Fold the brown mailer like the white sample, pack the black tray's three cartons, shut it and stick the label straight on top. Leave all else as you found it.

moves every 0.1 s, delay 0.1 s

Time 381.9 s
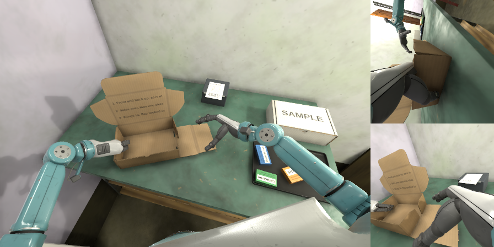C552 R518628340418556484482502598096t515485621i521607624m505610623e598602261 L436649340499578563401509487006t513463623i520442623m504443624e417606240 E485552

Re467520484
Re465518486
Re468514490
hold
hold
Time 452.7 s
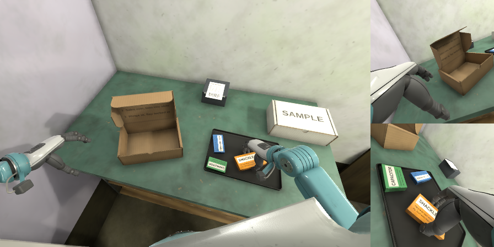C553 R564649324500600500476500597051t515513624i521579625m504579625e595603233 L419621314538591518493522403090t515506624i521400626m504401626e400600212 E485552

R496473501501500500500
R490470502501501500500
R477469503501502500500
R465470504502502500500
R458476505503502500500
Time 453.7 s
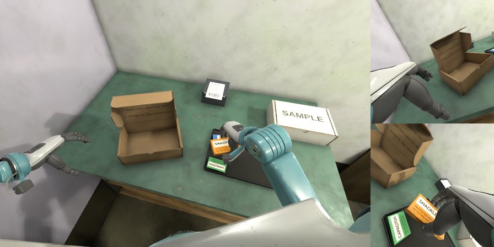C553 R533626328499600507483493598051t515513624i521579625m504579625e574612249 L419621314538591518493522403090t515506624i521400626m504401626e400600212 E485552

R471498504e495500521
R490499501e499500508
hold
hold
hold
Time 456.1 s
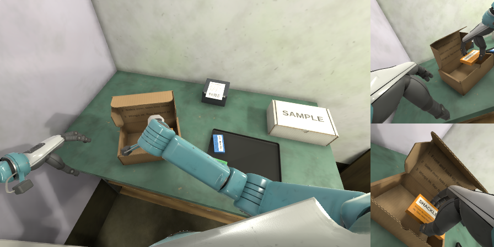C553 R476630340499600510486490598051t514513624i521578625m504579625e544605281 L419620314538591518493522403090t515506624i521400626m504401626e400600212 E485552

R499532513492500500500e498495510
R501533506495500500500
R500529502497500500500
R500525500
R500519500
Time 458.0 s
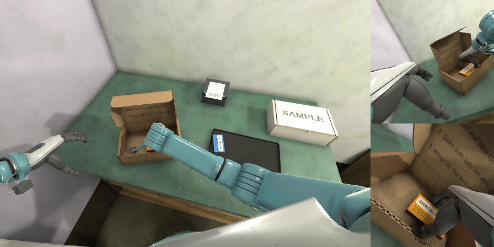C553 R475650343500600501486499599061t515508625i521584625m504584625e544604283 L419620314538591518493522403090t515506624i521400626m504401626e400600212 E485552

Rt501479498i500516500m500517500
Rt501488499i500510500
Rt500496500i500506500
hold
hold
hold
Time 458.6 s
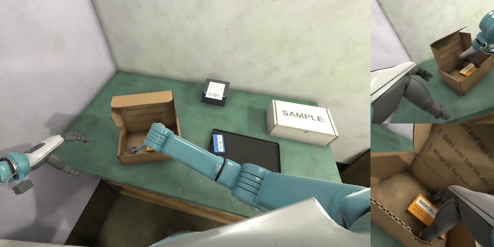C553 R475650343500600501486499599094t515492624i521601625m504601625e544604283 L419620314538591518493522403090t515506624i521400626m504401626e400600212 E485552

R500499500
R500498500
R500489500
R500475500501500500500
R500463498503500500500
R500457495506500501500
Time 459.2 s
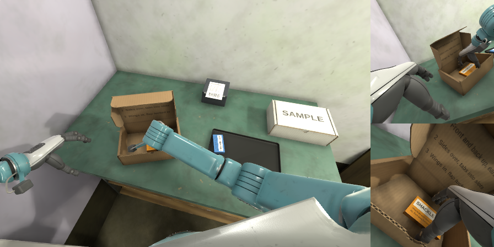C553 R475642343500600502486498599093t515492624i521601625m504601625e544603284 L419620314538591518493522403090t515506624i521400626m504401626e400600212 E485552

R504462486507500501500
R509473473506500501500
R518483466504500500500e521511486
R530490466502500500500
R541495474
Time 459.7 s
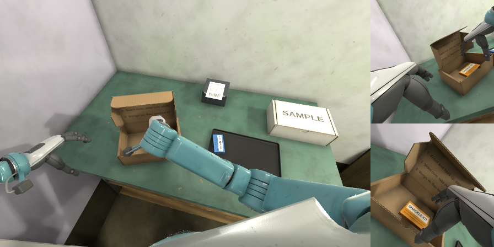C553 R481627332498599512485487598093t515493624i521601625m504601625e553607278 L419620314539591518493522403090t515506624i521400626m504401626e400600212 E485552

R548499484499500499500
R552500493
R554500499498500499500e550496493
R553499503e551491495
R551499508498500499500e548488496
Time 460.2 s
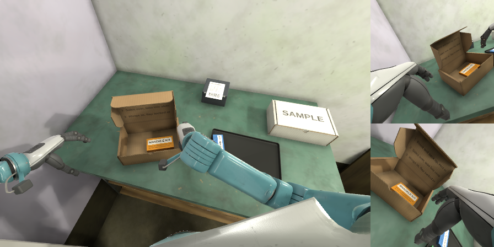C553 R507626326498599511485489598093t515493624i521601625m504601625e578607273 L419620314539591518493522403090t515506624i521400626m504401626e400600212 E485552

R546500511498502499500e541487496
R539502514497504500500
R532507518496506500500
R528515521496508499500
R525521524496510499500
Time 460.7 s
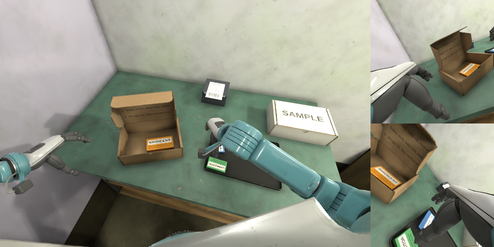C553 R528628333499600506491494599093t515493624i521601625m504601625e593602271 L419621314538591518493522403090t515506624i521400626m504401626e400600212 E485552

R521526526496510500500
R514522522497508500500
R507511511
hold
R500500499500500500500
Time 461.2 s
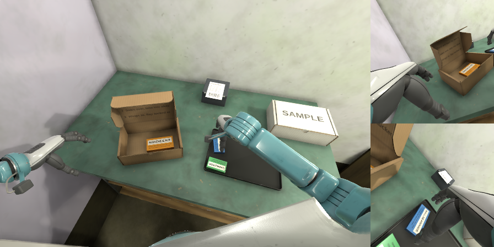C553 R536637342500600501504499600093t515493624i521601625m504601625e592602272 L419621314538591518493522403090t515506624i521400626m504401626e400600212 E485552

hold
hold
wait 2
R499499500
hold
hold
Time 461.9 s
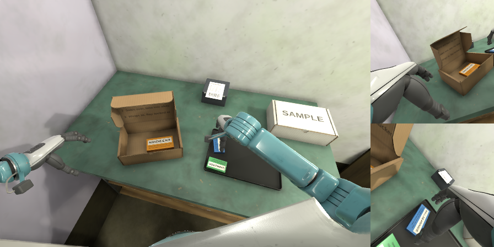C553 R536637342500600500504500600093t515493624i521601625m504601625e592602272 L419621314538591518493522403090t515506624i521400626m504401626e400600212 E485552

hold
R501508500t500498500i500502500m500502500
R502516500
R502519500
R501517500
R501515500
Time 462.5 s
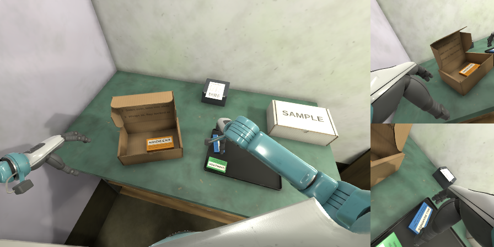C553 R537643342500600500504500600096t515491624i521603625m504603625e592603270 L419621314538591518493522403090t515506624i521400626m504401626e400600212 E485552

R500514500
R500512500
R500510500
R500505500
R500502500
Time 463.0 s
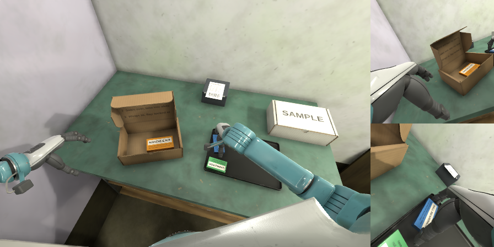C553 R537649342500600500504500600096t515491624i521603625m504603625e591604269 L419621314538591518493522403090t515506624i521400626m504401626e400600212 E485552

hold
hold
Rt500504500i500499500m500497500
Rt500506500i500497500m500495500
Ri500496500m500495500
Rt500505500i500495500m500495500
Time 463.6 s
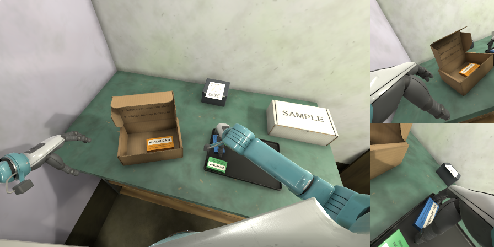C553 R537649342500600500504500600089t515496624i521600626m504599625e591604269 L419621314538591518493522403090t515506624i521400626m504401626e400600212 E485552

Rt500506500i500495500m500495500
Rt500506500i500496500m500495500
Rt500501500i500499500m500499500
Rt500505501i500498500m500499500
Rt500510501i500496501m500498500
Rt500513501i500494501m500496500
hold
Ri500493501m500495500
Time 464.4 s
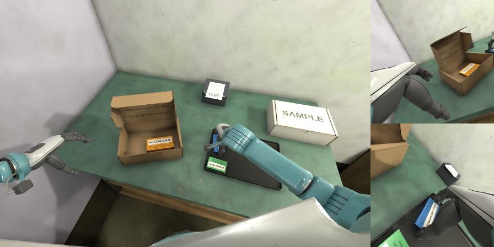C553 R537649342500600500504500600080t515501624i521595626m504596625e591604269 L419621314538591518493522403090t515506624i521400626m504401626e400600212 E485552

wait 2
R500490500
R500479499500499500500e505496507
R498473498501497500500e507494508
R494471494502495500500
R485470486504492500500
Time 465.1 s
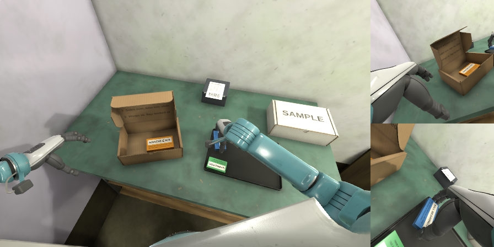C553 R535639341500600502500498600080t515501624i521595626m504596625e593602271 L419620314538591518493522403090t515506624i521400626m504401626e400600212 E485552

R477469478505490500500
R471470472504491500500
R471473472503492500500
R481484483502495500500
R493494494
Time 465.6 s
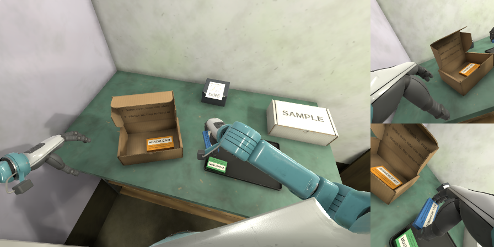C553 R523625330499600509486491599080t515501624i521595626m504595625e590604271 L419620314538591518493522403090t515506624i521400626m504401626e400600212 E485552

hold
hold
R480500492
R460501485501500501500e465512503
R450501486e456513505
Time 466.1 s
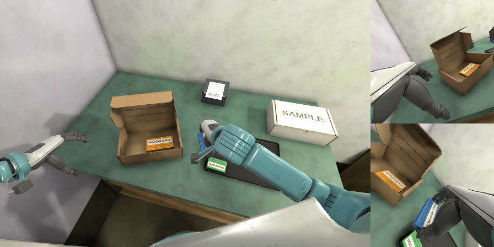C553 R515625326499600510485490598080t515501624i521595626m504596625e582606271 L419620314538591518493522403090t515506624i521400626m504401626e400600212 E485552

R450500492501500500500e453509507
R451501498501500500500e453506508
R452501504502500500500e455501509
R453502512
R456502519
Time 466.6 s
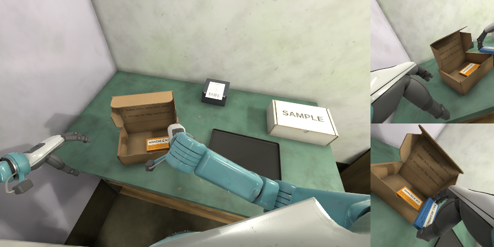C553 R489626327499599512486488598080t515501624i521595626m504596625e558609276 L419620314538591518493522403090t515506624i521400626m504401626e400600212 E485552

R464505526
R473507532499500501500
R484512530497500501500
R492518524495500500500
R498526516493499500500
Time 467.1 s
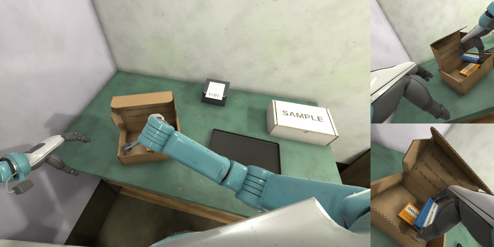C553 R476632341500600508486492599080t515501624i521595626m504596625e545604283 L419621314538591518493522403090t515506624i521400626m504401626e400600212 E485552

R500530509493500500500
R500527504496500500500
R500521501498500500500e501500501
R501514500
R501509501
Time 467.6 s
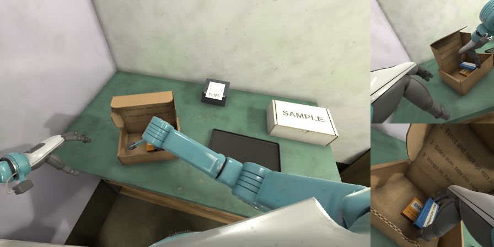C553 R476644343500600500486500599080t515501624i521595626m504596625e544603284 L419620314538591518493522403090t515506624i521400626m504401626e400600212 E485552

hold
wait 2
R500500499
Rt501508500i499495500m500496500
R500500500t500503500i500498500m500499500
Rt500499500i500501500m500501500
